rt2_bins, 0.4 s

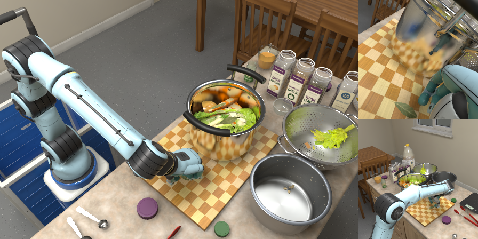R 758 170 48, 0 0 -100, 15 99 0, 16, tips 20 32 128, 20 80 130, 8 52 89, -12 48 79, -25 46 71. Camera 1096 -192 888, -46 47 -75, 73 68 -2

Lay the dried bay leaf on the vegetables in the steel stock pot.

0 123 136 108 128 128 128 219 128 128 128 128 128 128 128 128 128 128 128 128 128 128 128
